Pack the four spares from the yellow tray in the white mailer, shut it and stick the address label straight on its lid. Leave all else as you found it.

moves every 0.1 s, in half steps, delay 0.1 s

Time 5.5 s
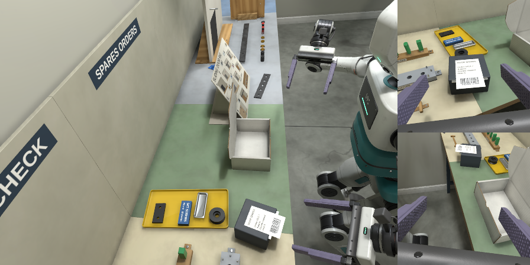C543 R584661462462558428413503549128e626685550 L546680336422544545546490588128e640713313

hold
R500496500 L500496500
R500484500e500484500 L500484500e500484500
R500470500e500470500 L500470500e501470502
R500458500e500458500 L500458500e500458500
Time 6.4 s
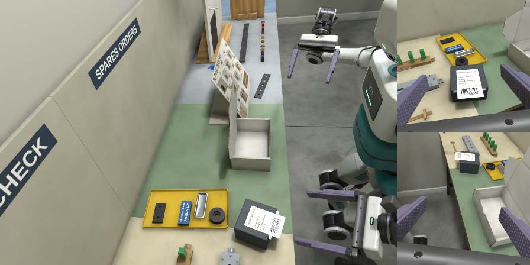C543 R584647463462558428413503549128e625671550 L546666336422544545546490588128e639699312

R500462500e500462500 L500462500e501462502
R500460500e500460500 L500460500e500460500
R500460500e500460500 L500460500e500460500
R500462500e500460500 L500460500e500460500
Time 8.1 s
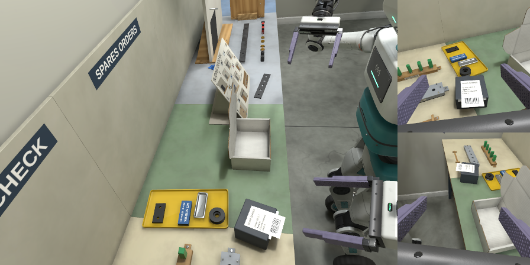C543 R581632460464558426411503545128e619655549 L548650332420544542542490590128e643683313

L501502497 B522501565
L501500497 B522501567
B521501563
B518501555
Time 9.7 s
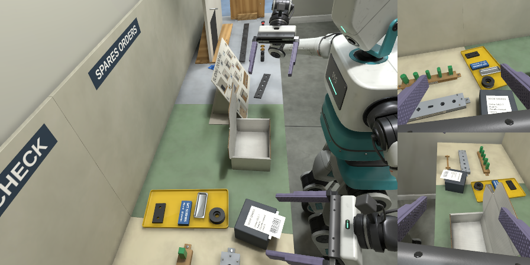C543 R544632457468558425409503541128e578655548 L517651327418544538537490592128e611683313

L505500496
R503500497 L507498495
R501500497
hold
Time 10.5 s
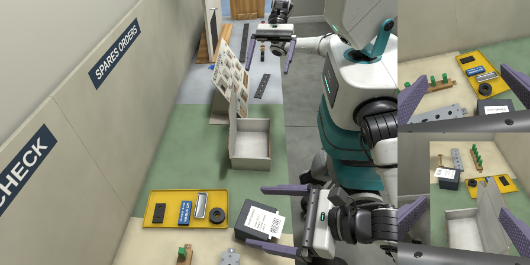C543 R543632458467558425410503543128e578655548 L514650329419544539539490591128e610683313

R496498519502502499460 L488518507500500500460
R493496537506506498460 L475530514500500500460
R489496556507510495500 L463544520
R486496576511512494460 L450558532500500500460
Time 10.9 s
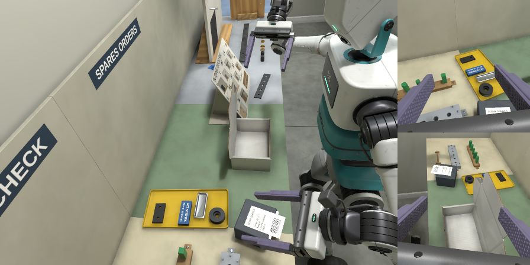C543 R541631466464560429412503547105e582653551 L509657332419544540540490591088e610685315

R485496589512514493460 L443564541497502499476
R484498598512516493460e545472534 L446560544490512497500
R482504601514518492460e560464541 L457552544485524495500
R483510603514518492460e571460542 L464542541483528494500
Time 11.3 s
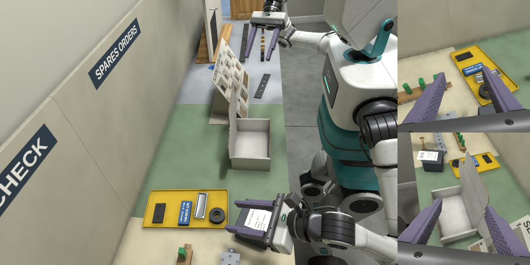C543 R538631487460569439418503557054e591647559 L497670341424548544548494588064e606685315

R484516600514516492480e563470532 L470534539483530494500
R486528593512516493500e550488520 L474532538480530493500
R489540579512516493500 L474530540480530493500
R495546555511512496500 L474528540483530494500
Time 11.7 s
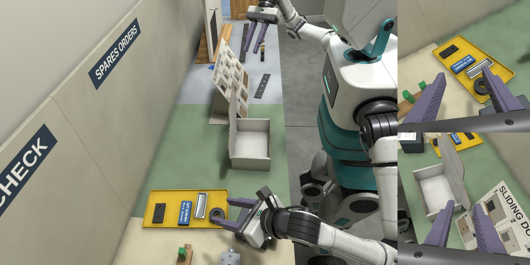C543 R535635505458575449424502565034e601643564 L492677349437558552564502577064e599679310

R499546532507508497500 L474526540483530494500
R499536515 L475524541481530494500
R500522506502502499500 L477522541480528493500
R501510502 L477522541482528492500
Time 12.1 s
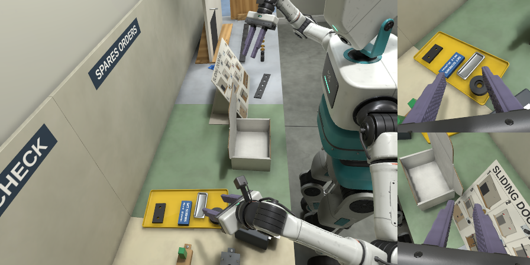C543 R534644511457578455428500569034e610645566 L486683358453568556580508559064e587667304

L477520541483528494500
L476518543483530494500
L476516545483530494500
L476514545481530494500
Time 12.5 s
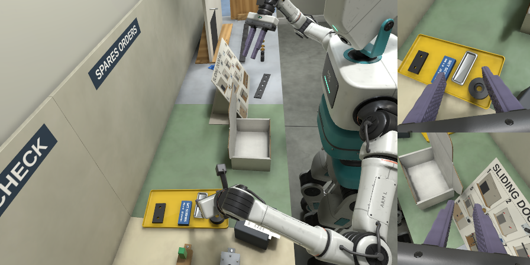C543 R534645511457578455428500569034e611645566 L481687367469578554592509539064e571662308

L478512545480530493500
L478508545480528493500
L479506546481528494500
L479506546483530494500
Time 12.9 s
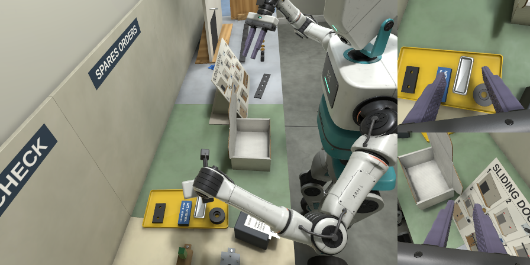C543 R534645511457578455428500569034e611645566 L476690378488588546599507513064e549660324

L479508542483530494500
L484520532481528494500
L493532520483526494500
L498544505485522495500
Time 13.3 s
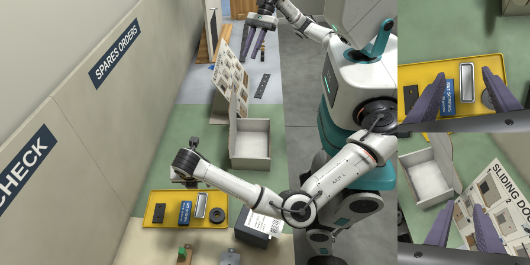C543 R534645511457578455428500569034e611645566 L472693385500593537600503492064e540656335

L500550496490516497500
L502540495496508500500
L501526497498502501500
L500512500
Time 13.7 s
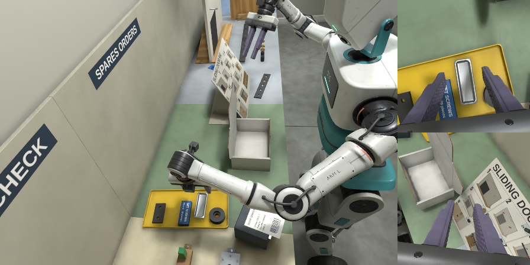C543 R534645511457578455428500569034e611645566 L473702384506595531598500482064e537656340

hold
hold
L500500500
Le500492494
Le499478485
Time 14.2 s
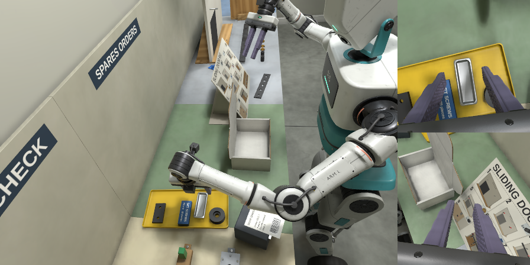C543 R534645511457578455428500569034e611645566 L473703384506595530598500482064e538657340

Le499470481
Le499468481
Le500468483
Le501468485
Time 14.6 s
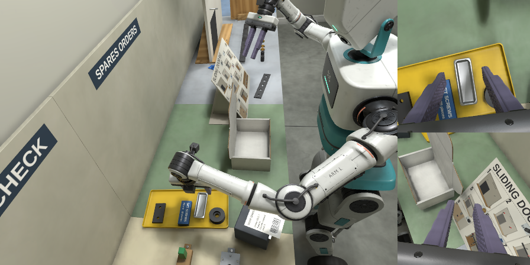C543 R534645511457578455428500569034e611645566 L473703384506595530598500482064e537651336

Le500468487
Le497472493
hold
hold
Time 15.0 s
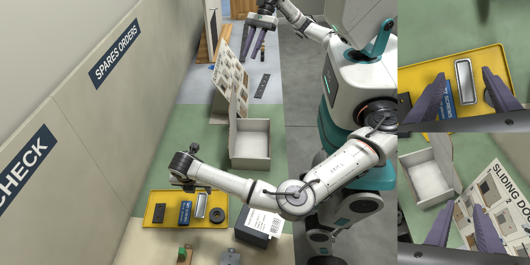C543 R534645511457578455428500569034e611645566 L472703384506595530598500482064e537645334

hold
L500508504
L498518507
L499534509
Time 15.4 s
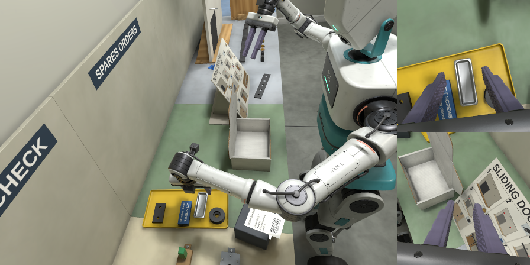C543 R534645511457578455428500569034e611645566 L472704385506595531598500482064e537645334

L499546509500498500500
L500552506
L500550504
L501544502
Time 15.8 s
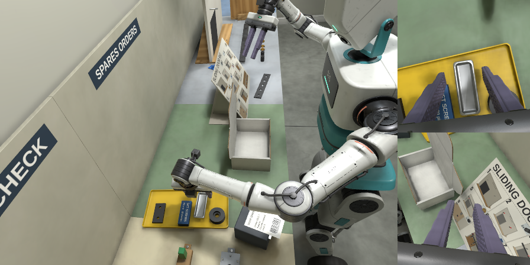C543 R534645511457578455428500569034e611645566 L472714387506595531599500483064e537648335

L501534502
L500522500
L498512501
L500506500
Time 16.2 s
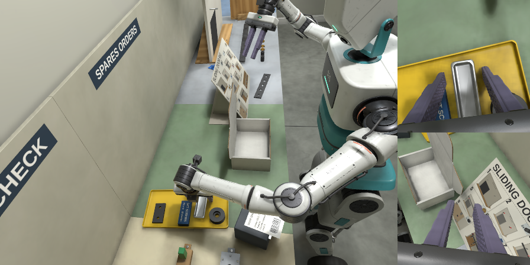C543 R534645511457578455428500569034e611645566 L472720387505595531599500483064e538652336

hold
hold
L500500500500500500472
hold
hold
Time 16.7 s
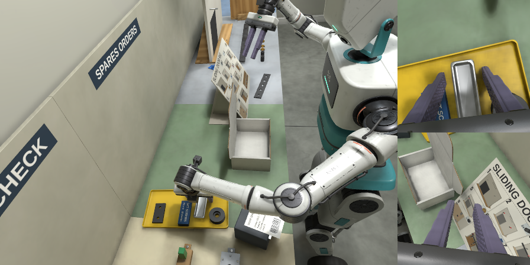C543 R534645511457578455428500569034e611645566 L472721387505595531599500483060e538652336

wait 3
L500500500500500500492
hold
hold
L500490500
L500476500
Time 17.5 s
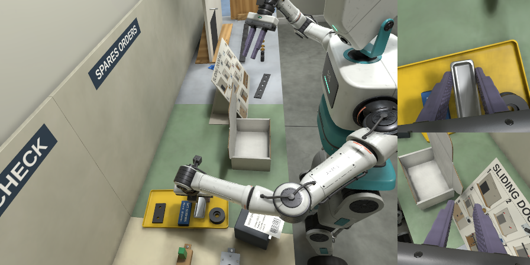C543 R534645511457578455428500569034e611645566 L472721387505595531599500483041e538652337

L501452504500498500500
L503430507500494500500
L506410515500488500500
L509400524500480500500
